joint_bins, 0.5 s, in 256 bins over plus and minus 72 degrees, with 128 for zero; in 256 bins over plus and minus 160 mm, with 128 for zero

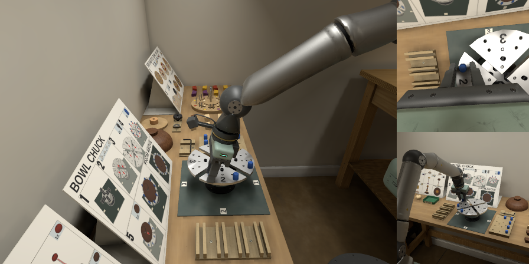R joints -10 42 -15 85 16 40 -11, 690 1 110, 26 0 -96, 0 -100 0, 28. Torso joints 498. Base. Camera 715 541 556, 1 -87 -50, -100 0 -2

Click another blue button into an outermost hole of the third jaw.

129 125 127 126 128 133 129 64 128 128 128 128
